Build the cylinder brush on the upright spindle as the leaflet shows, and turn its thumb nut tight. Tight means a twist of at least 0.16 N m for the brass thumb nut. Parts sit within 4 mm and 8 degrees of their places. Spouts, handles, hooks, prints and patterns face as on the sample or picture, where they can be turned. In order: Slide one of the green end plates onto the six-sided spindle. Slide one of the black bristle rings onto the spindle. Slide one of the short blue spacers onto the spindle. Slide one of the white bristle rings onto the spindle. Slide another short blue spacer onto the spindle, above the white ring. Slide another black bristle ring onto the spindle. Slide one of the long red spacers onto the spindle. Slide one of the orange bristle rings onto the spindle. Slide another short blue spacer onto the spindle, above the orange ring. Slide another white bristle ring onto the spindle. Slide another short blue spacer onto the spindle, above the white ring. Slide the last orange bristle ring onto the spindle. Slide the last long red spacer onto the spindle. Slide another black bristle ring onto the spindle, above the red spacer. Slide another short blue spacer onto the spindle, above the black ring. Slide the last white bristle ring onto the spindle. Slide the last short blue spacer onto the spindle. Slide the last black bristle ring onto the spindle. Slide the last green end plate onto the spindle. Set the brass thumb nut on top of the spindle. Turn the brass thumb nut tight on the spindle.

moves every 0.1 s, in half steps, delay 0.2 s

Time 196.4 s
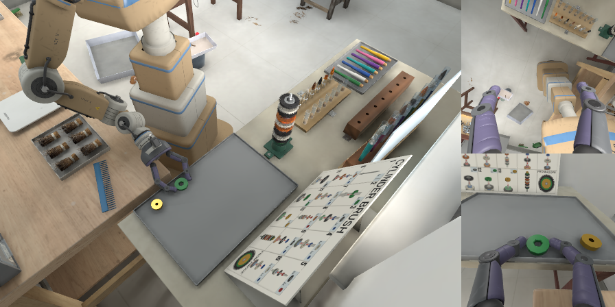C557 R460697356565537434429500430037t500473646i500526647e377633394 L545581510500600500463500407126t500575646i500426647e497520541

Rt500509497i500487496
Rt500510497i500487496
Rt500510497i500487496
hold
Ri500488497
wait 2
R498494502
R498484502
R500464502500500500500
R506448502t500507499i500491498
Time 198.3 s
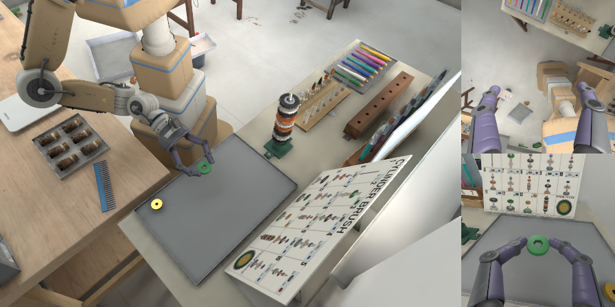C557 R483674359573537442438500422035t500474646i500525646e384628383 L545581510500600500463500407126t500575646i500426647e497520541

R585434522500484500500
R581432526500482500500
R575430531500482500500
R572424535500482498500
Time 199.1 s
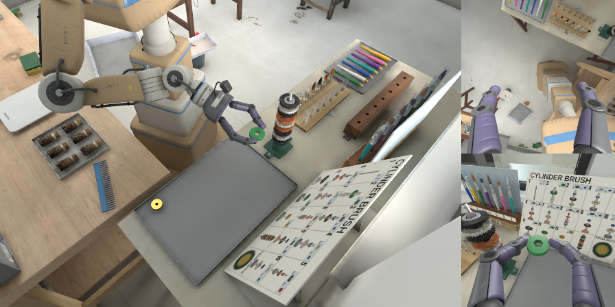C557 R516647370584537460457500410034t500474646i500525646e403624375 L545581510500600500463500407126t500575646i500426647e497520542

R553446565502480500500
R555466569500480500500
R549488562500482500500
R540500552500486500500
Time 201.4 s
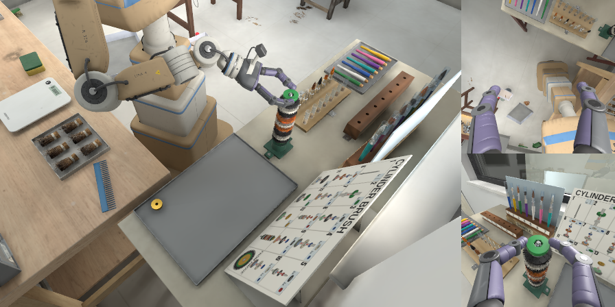C557 R535641391590538479478500403034t500474646i500525646e419628379 L545581510500600500463500407126t500575646i500426647e497520542

Rt500497500i500503500
Rt500496500i500505500
hold
Ri500503500
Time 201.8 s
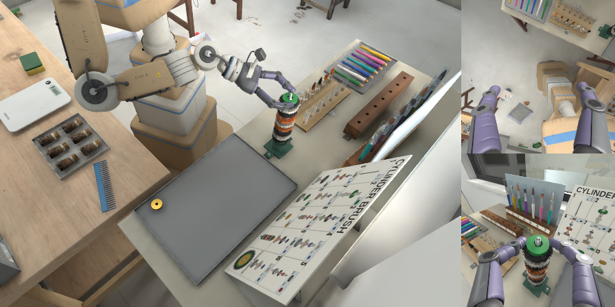C557 R535643390590538479478500403039t500472646i500527647e418628380 L545581510500600500463500407126t500575646i500426647e497520542

Rt500499500
Rt500499500i500501500
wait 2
R480492509
R455488512t500504500i500496500
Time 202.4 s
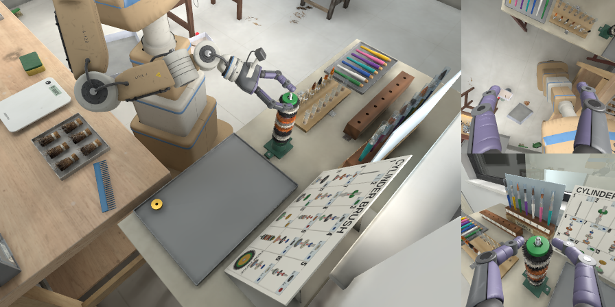C557 R535643390590538479478500403046t500468646i500531647e419628380 L545581510500600500463500407126t500575646i500426647e497520542

R432490503500502500500t500503499i500495499
R421496486500504500500t500504500i500496500
R424512458500508502500i500496499e431466471
R433530435500510504500t500501501i500500501
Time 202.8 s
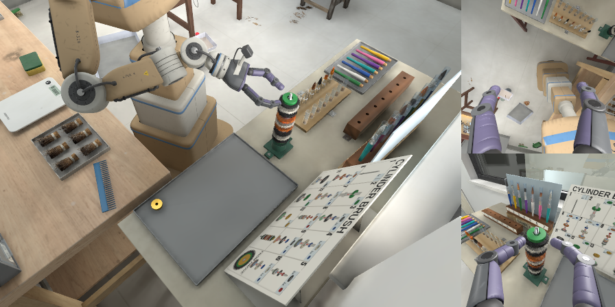C557 R523641390590538478477500403039t500471645i500527646e408626376 L545581510500600500463500407126t500575646i500426647e497520542

R439538423500510504500
R440538421502510504500
R437538423502510504500
R435540429500512504500
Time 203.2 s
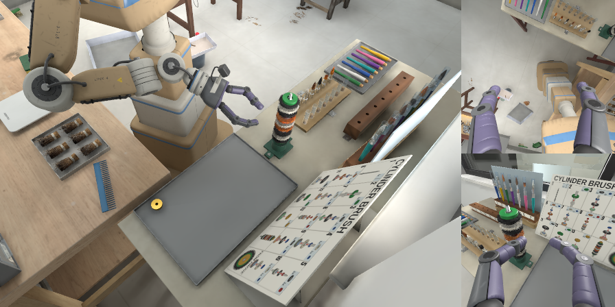C557 R510649375587540473470500405038t500472646i500527647e394616371 L545581510500600500463500407126t500575646i500426647e497520541

R433542435500512504500
R429544441500512504500
R422548444502510504500
R418550450502510504500e476464493
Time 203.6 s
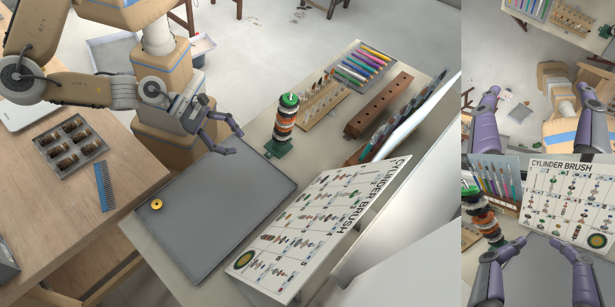C557 R496658360584543467463500407038t500472646i500527647e385607368 L545581510500600500463500407126t500575646i500426647e497520542

R416548456500512504500e482474497
R416548460500512504500
R416550464502512502500
R415550468502510502500
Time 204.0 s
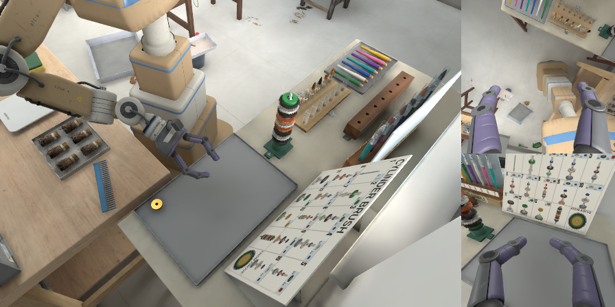C557 R479669350580546461456500410038t500472646i500527647e381600367 L545581510500600500463500407126t500575646i500426647e497520542

R411552472500510504500
R411552472500512504500
R411552476502512504500
R413550478502510504500
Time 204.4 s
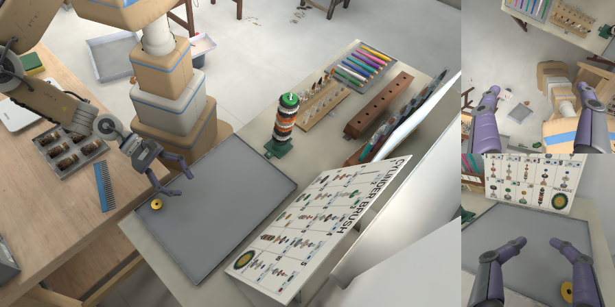C557 R461680343576548456450500413038t500472646i500527647e377601369 L545581510500600500463500407126t500575646i500426647e497520542

R427542483500508502500
R446530490500508502500
R472514495
hold
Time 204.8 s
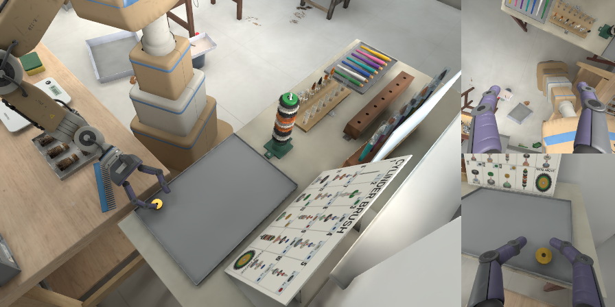C557 R446690339573549452445500416038t500472646i500527647e373604373 L545581510500600500463500407126t500575646i500426647e497520542

hold
hold
R498496502
hold
R498504502
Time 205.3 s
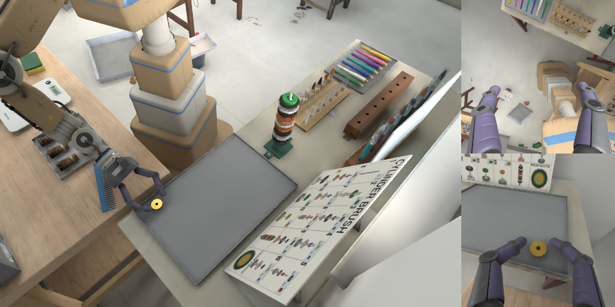C557 R444690338572550452444500417038t500472646i500527647e373605373 L545581510500600500463500407126t500575646i500426647e497520542

R498516502
R498524502
R498524502
R500516504
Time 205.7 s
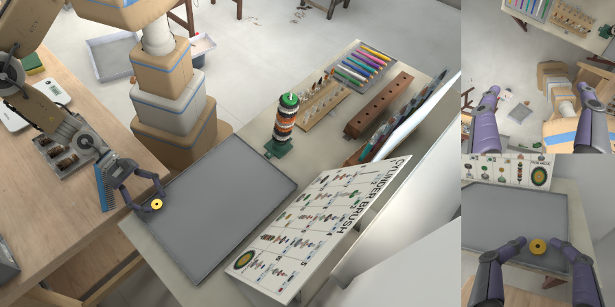C557 R444694338572550452444500417038t500472646i500527647e372608375 L545581510500600500463500407126t500575646i500426647e497520542

hold
hold
hold
Rt500506500i500494500
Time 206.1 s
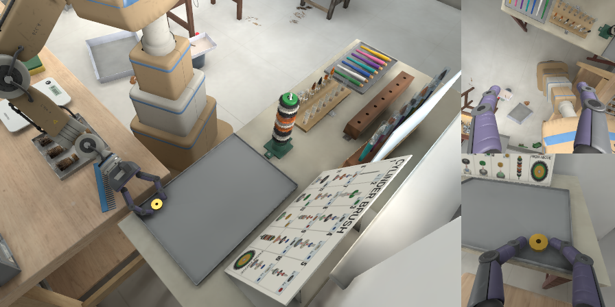C557 R444696339572550452444500417038t500472646i500527647e372611376 L545581510500600500463500407126t500575646i500426647e497520542

hold
Rt500506500i500494500
Rt500506500i500494500
Rt500502499i500496499
Rt500505498i500491497
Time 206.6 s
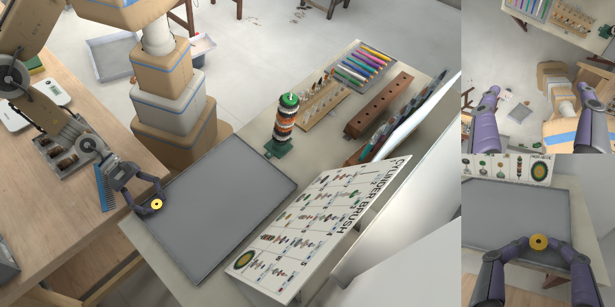C557 R444696339572550452444500417028t500478647i500523647e372611376 L545581510500600500463500407126t500575646i500426647e497520542

Rt500508497i500486495
Rt500510497i500486495
hold
hold
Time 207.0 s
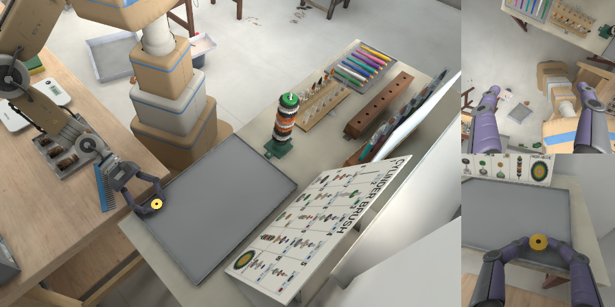C557 R444696339572550452444500417025t500479646i500521647e372611376 L545581510500600500463500407126t500575646i500426647e497520542

hold
R498496502
hold
R498494500
hold
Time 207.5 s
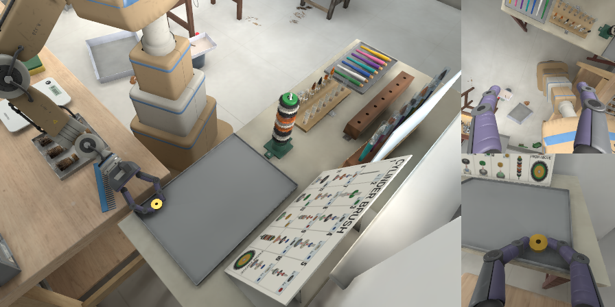C557 R444696338572550452444500417025t500479646i500521647e372611376 L545581510500600500463500407126t500575646i500426647e497520542

R500496502
hold
hold
R498488502
R500480502
